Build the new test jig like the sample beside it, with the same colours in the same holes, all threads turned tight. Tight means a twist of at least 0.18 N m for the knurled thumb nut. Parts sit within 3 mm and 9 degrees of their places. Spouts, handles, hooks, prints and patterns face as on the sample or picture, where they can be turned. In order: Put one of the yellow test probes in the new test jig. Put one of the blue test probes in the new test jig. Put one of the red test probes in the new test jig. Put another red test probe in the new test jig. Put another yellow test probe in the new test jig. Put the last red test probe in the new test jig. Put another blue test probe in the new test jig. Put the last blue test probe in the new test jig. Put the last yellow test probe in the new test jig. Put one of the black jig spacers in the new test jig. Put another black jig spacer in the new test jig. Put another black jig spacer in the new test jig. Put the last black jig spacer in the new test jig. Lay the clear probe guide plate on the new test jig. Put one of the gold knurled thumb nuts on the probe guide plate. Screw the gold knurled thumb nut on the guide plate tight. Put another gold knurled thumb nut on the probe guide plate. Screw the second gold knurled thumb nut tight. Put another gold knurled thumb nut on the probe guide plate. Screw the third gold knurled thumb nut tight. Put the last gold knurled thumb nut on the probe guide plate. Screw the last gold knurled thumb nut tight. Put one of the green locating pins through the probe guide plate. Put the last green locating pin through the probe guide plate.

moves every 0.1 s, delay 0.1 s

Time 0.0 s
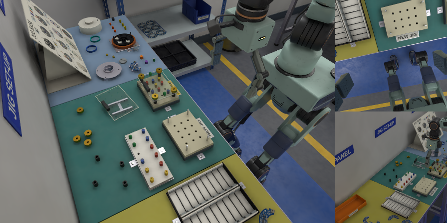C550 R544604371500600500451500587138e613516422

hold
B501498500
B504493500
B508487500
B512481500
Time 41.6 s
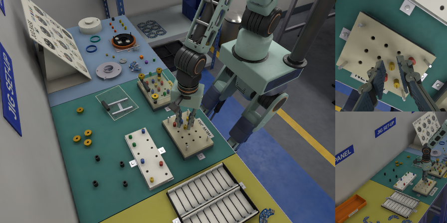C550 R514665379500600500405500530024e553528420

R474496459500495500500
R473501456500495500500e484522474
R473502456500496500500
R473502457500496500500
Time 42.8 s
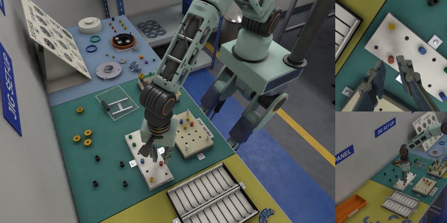C550 R494668346500600500402500518024e540547401

R500505500
R501510500
R501513500
R500513500
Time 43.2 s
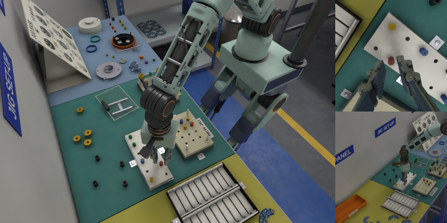C550 R494671346500600500402500518024e539548401

R500512501
R500510501
R500506500
hold
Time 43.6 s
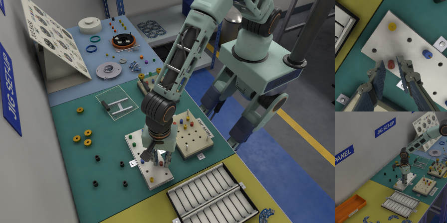C550 R494676347500600500402500518024e538550399

hold
R500500500500500500475
hold
hold
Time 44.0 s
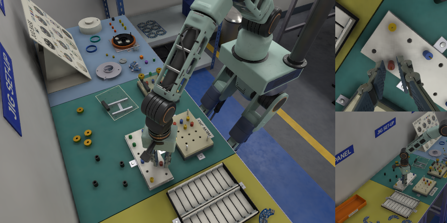C550 R494676346500600500402500518021e538551399

hold
hold
hold
hold
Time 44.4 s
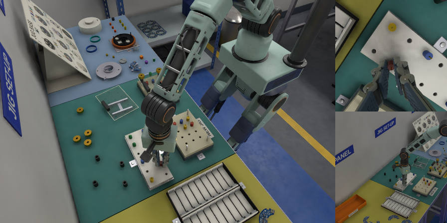C550 R494676346500600500402500518011e538551399

hold
R500493500
R500484500
R500473500
R501466502
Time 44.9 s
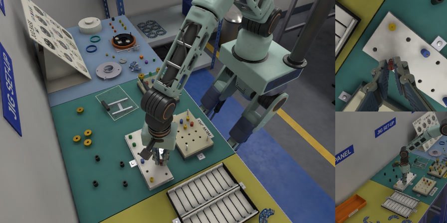C550 R494671347500600500402500518011e539549400

R509466511
R519473521
R528485530
R532495535
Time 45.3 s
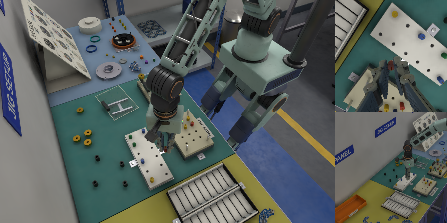C550 R499658353499600500402499519011e544539407

R533500537
R533501537
R532504535
R529509532
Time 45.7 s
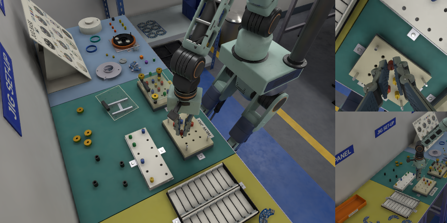C550 R513658369499600499402499519011e553529417

R518515520
R507518508
R501513502
R500505500
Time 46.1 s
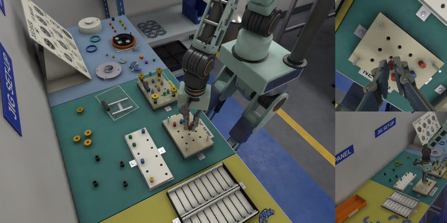C550 R520665376500600500402500519011e556527420

R500500500
hold
hold
R500507500
R500514500
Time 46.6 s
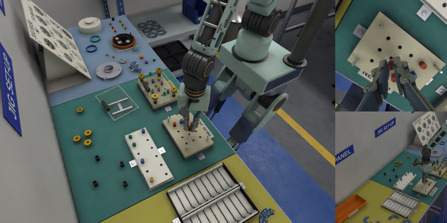C550 R520665376500600500402500519011e555527419

R500517500
R500516500
R500515500
R500515500
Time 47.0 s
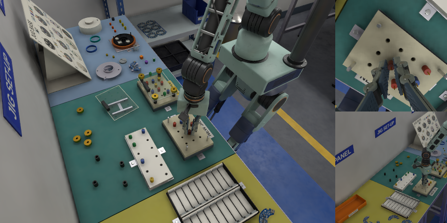C550 R520671376500600500402500519011e552530416

R500512500
hold
hold
R500508500
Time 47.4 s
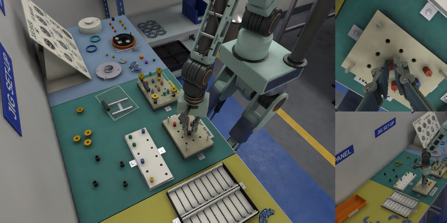C550 R520672376500600500402500519011e551531415

R500504500
R500502500
R500501500
R500500500
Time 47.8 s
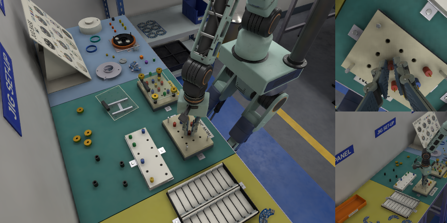C550 R520672376500600500402500519011e552530415

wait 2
R500501500
R500501500500499500510
R500502500500499500505
hold
R500500500
